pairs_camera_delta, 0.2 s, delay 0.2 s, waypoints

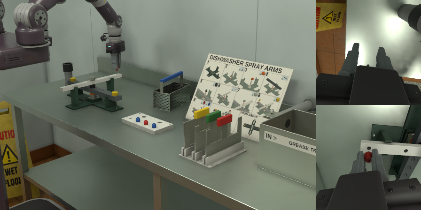R -206 -195 2338, 2 95 32, -53 28 -80, 17. L -604 -247 2505, 3 95 32, 68 22 -70, 38. Base. Camera 1494, -2 -95 -32

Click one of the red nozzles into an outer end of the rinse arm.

R: position x=+1 y=+14 z=+3 rotation rx=+0.6 ry=-0.1 rz=+0.1 grip=-16 | L: position x=+1 y=-1 z=-1 rotation rx=+0.3 ry=+0.1 rz=-0.2 | base forward=+0 left=+0 turn_left=+0.0
